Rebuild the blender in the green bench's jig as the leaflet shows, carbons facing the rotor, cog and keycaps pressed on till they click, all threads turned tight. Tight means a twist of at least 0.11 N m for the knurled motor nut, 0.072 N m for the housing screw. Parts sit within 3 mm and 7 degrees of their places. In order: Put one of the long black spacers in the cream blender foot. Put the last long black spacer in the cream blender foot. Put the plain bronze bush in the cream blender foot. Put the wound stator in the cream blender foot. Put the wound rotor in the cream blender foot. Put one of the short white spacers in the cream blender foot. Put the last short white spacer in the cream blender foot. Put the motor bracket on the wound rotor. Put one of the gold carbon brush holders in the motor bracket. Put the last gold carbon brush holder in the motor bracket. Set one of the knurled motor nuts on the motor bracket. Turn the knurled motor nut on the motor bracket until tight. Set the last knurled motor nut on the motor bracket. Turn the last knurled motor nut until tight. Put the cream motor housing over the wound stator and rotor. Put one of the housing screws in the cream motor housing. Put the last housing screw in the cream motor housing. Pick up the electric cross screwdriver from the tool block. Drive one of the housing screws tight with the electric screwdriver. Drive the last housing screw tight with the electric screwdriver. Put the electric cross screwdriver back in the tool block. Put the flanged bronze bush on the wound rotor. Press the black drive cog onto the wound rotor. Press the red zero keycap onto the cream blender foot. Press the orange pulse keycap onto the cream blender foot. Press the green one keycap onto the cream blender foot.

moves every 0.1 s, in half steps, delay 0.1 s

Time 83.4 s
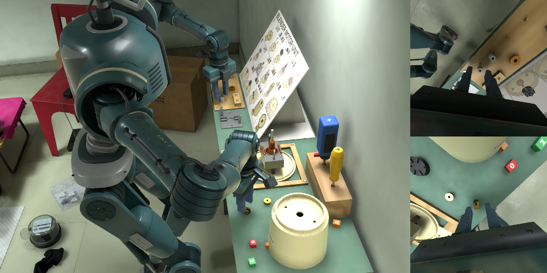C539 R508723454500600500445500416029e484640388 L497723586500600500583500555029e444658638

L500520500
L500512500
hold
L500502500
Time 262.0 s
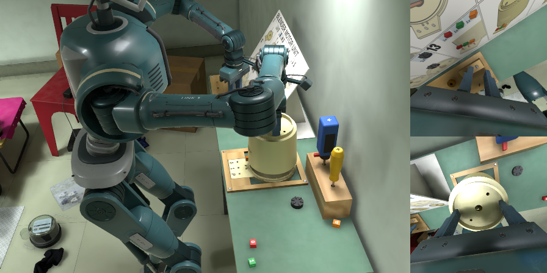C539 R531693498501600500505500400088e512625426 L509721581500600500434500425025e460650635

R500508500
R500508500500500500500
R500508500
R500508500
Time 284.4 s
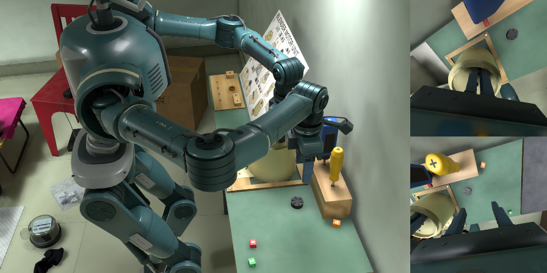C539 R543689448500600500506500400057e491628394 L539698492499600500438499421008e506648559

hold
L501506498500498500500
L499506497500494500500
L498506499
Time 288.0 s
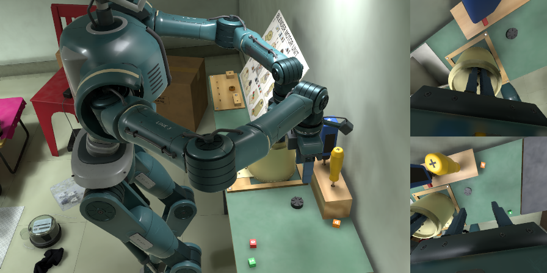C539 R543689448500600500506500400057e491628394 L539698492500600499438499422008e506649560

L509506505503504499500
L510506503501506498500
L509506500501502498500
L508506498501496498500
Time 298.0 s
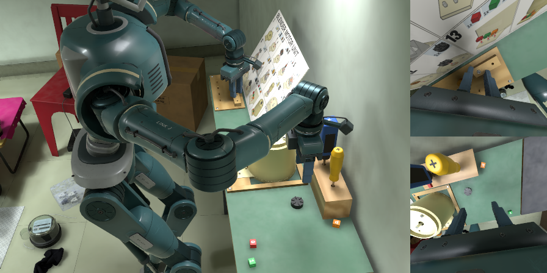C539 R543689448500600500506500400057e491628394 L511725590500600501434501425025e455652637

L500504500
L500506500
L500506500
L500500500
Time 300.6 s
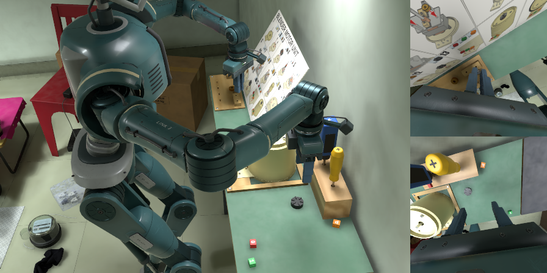C539 R543689448500600500506500400057e491628394 L513712576499600500434500425008e465653632

L516462393
L516462393498498499500
L516462393
L518460394
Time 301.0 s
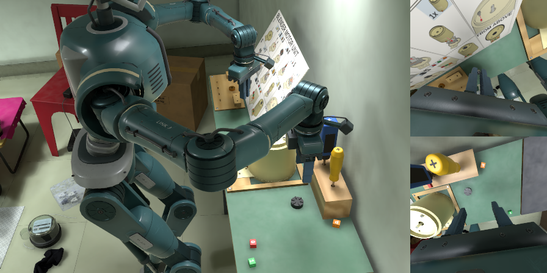C539 R543689448500600500506500400057e491628394 L516704553499600500435500424008e482654619

L516460393500498500500
L515462395
L515462395498498499500e553480408
L516464397e545476406
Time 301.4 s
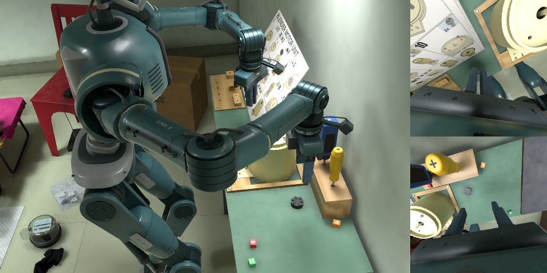C539 R543689448500600500506500400057e491628394 L520696531499600501436500423008e497653601

L516468402e536480406
L513484416e525488418
L511500433498498499500e515496438
L506512455
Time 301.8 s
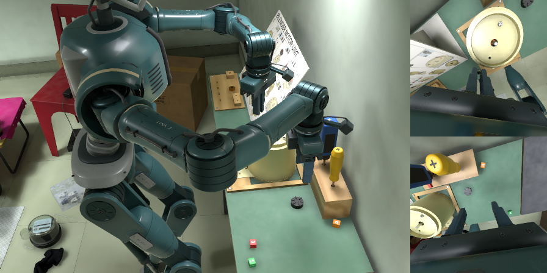C539 R543689448500600500506500400057e491628394 L523689511500600500436500423008e504649582

L502514474
L502514488
L502510492
hold
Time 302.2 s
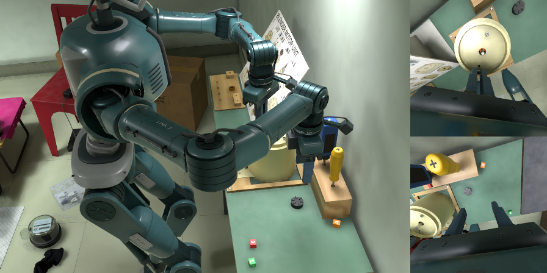C539 R543689448500600500506500400057e491628394 L524692504500600500437500422008e505650576

hold
hold
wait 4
L500502500
L500506500501500503500
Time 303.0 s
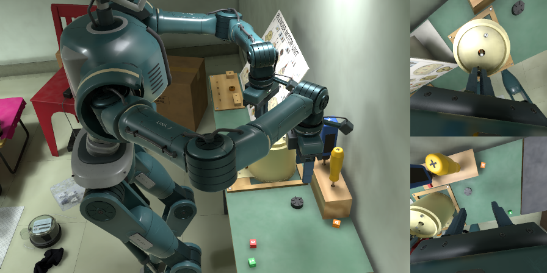C539 R543689448500600500506500400057e491628394 L524693504500600500437500422008e505650575

L499510502
L499510502
L499508502
L499508502
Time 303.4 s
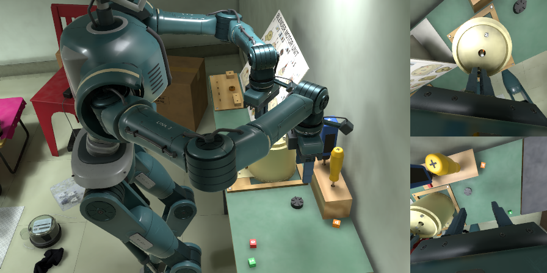C539 R543689448500600500506500400057e491628394 L524694504499600500437499422008e505651575

L499510502
L500510500
L500508500
L500506500
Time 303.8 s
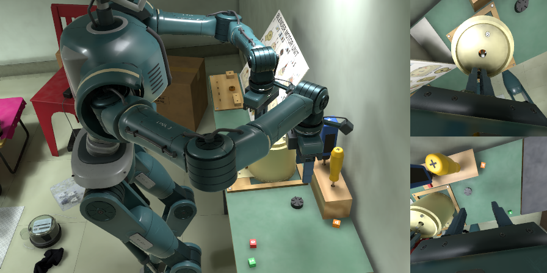C539 R543689448500600500506500400057e491628394 L524696504499600500437499422008e505652576

L500504500
L500504500
L500504500
L500506500
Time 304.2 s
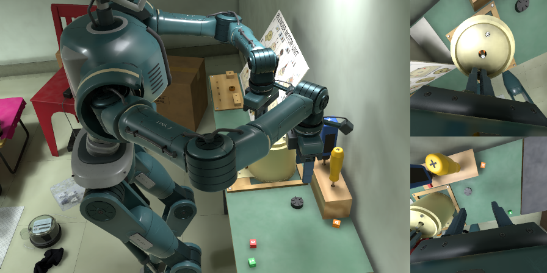C539 R543689448500600500506500400057e491628394 L524697504499600500437499422008e505652576

hold
L501502503
hold
L498502499
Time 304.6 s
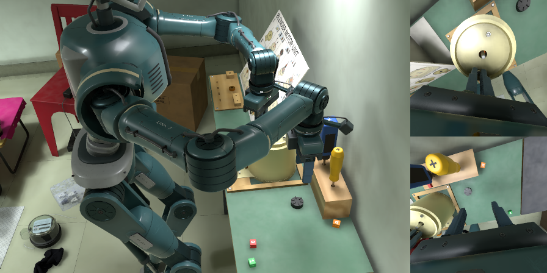C539 R543689448500600500506500400057e491628394 L524698505499600500437499422008e505653576

hold
L500504500
hold
L503502499
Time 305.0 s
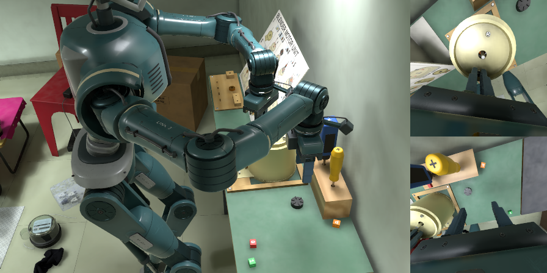C539 R543689448500600500506500400057e491628394 L524698504499600500437499422008e505653576

L502504501
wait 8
L500500500
hold
hold
hold
L500500500500500500510
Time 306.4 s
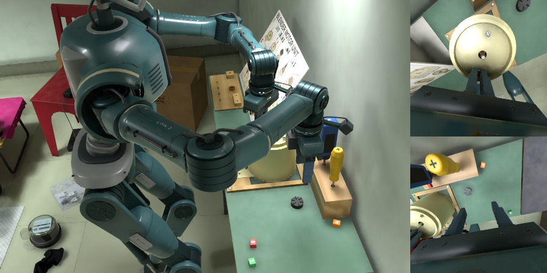C539 R543689448500600500506500400057e491628394 L524698504499600500437499422008e505653576

L500500500500500500507
hold
hold
R501496503 L500496500
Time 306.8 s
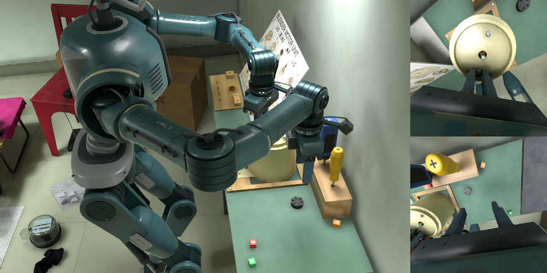C539 R543689448500600500506500400057e491628394 L524698504499600500437499422015e505653576

R506488510 L501486503
R514476521 L501474507
R525462534 L499462515
R534446547 L495464531500502500525
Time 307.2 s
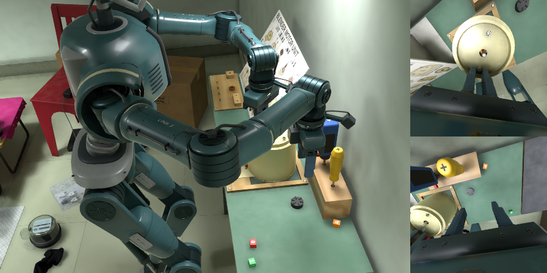C539 R545685451500600500506500400057e492627395 L524695505499600500437499422015e505652576

R541432560 L492484554
R544432566 L489506576
R549444574 L486522595500500500500
R549464574 L485532605
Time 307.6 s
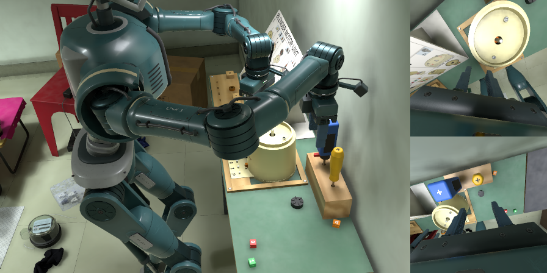C539 R554672463500600500506500400057e501621407 L522692518499600500436499423038e503651586

R547486566 L483538609500502500500
R535504550 L483538609
R523510533 L483538609e435502592
R514508521 L483538609503502499500
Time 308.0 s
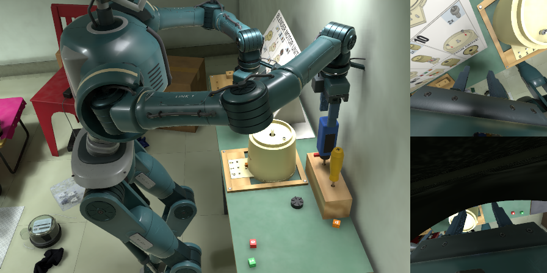C539 R563670477499600500506500400057e510620423 L518701543499600499436499424040e489655612

R510506512 L481538608
R506504506 L481538608
R504502502 L485538610
L483538609500502500500
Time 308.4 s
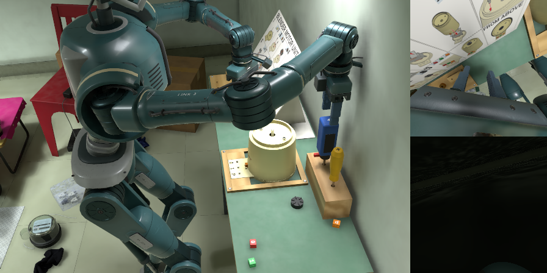C539 R564671478499600500506500400057e510620425 L514708563500600500435500424040e476654624

L483536609
L483538609502502501500
L484538607
L484534598
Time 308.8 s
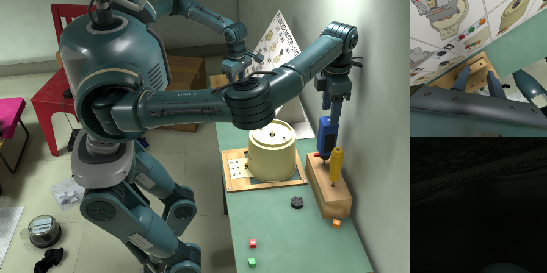C539 R564671478500600500506500400057e510620425 L511716586500600500434500425040e459652635

L485528583
L490522562
L493516544500502500500
L495510527
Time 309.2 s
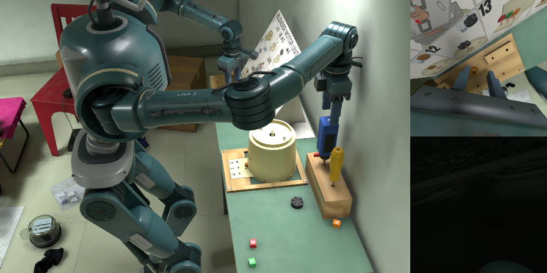C539 R564671478500600500506500400057e510620425 L508721601500600500434500425040e447649639

L498506517
L500504509
hold
hold
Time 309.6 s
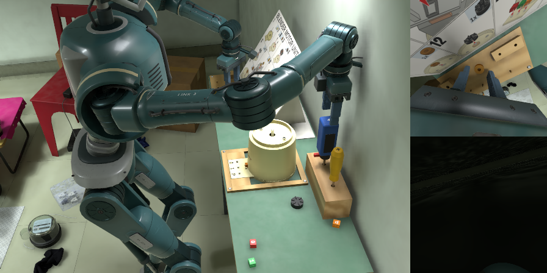C539 R564671478500600500506500400057e510620425 L508723605500600500433500425040e445648640

L500500500
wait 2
R502510505
R504520509
R504536509
R502548508e503514504
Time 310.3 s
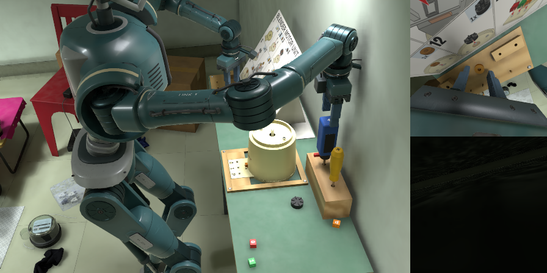C539 R565674480500600500506500400057e511621426 L508723605500600500433500425040e445648640

R500558504
R499558502
R501554498
R501544498
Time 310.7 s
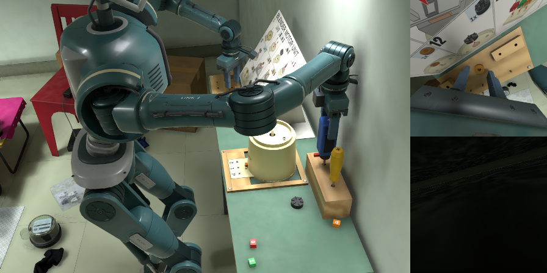C539 R565685480499600500506500400057e512625427 L508723605500600500433500425040e445648640

R501534498
R500522500
R500514500
R500510500
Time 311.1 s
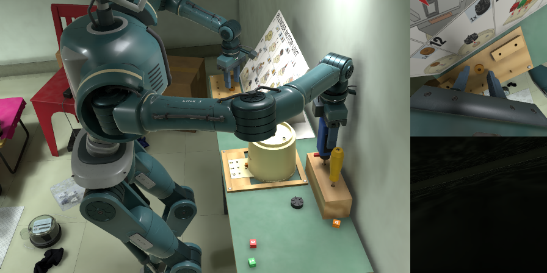C539 R565692480499600500506501400057e512629427 L508723605500600500433500425040e445648640

hold
hold
R500498500498502499460
R500498500498502499460
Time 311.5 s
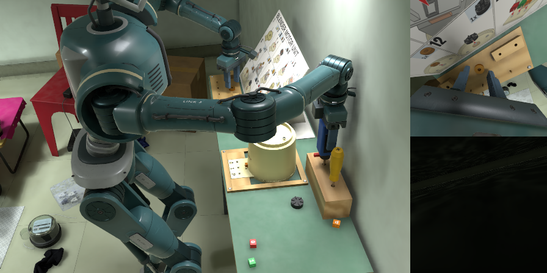C539 R565693480500600500506500400057e512629427 L508723605500600500433500425040e445648640

R500500500500500500460
R500500500500500500460
R500500500500500500490
R500500500500500500490
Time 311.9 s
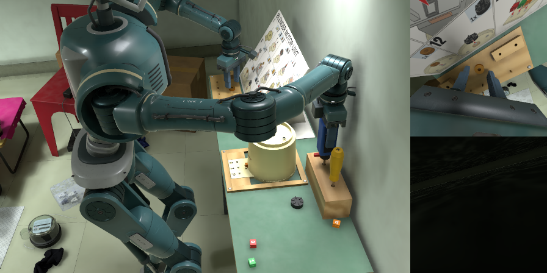C539 R565693480500600500505500400042e512629427 L508723605500600500433500425040e445648640

R500500500500500500490
hold
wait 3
R500492500
R500482500
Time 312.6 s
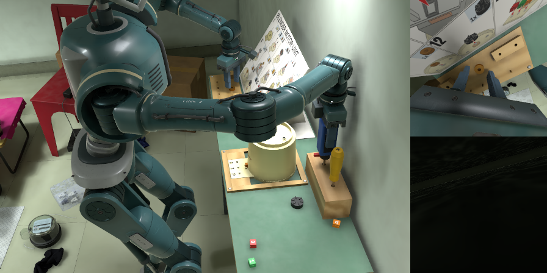C539 R565693480500600500505500400042e512629427 L508723605500600500433500425040e445648640

R500470500
R500460500
R500442500
R499424502
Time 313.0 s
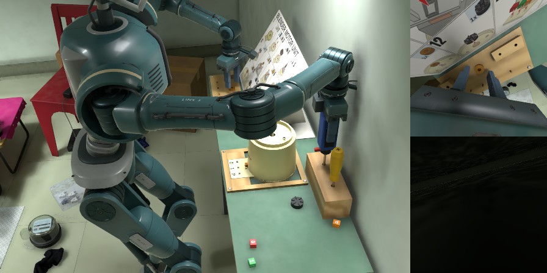C539 R565687480500600500505500400042e512627426 L508723605500600500433500425040e445648640

R491410504
R479408509
R457416518
R438426528
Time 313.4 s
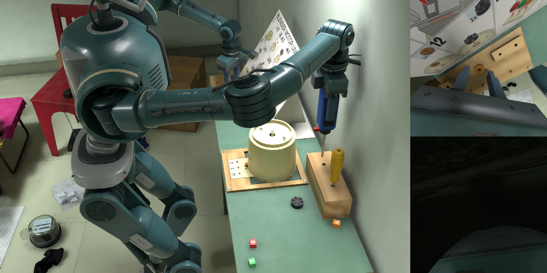C539 R562669481500600500505500400042e511620427 L508723605500600500433500425040e445648640

R423438534e482460486
R419444537502498501500e485464490
R429466532e489476492
R441488525e494488494
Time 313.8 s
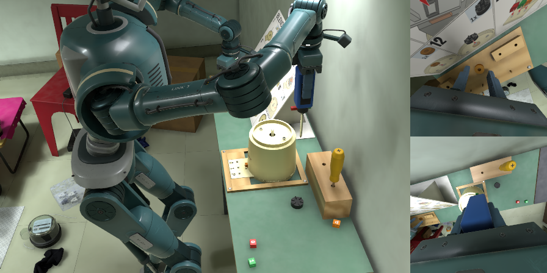C539 R546656488500600500506500400042e507612424 L508723605500600500433500425040e445648640

R458504519e497496496
R473510513e499500497
R485510508
R491506504
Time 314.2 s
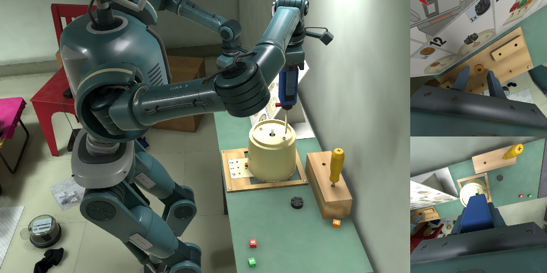C539 R538657491500600500506500400042e507610423 L508723605500600500433500425040e445648640

hold
hold
hold
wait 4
R501502503
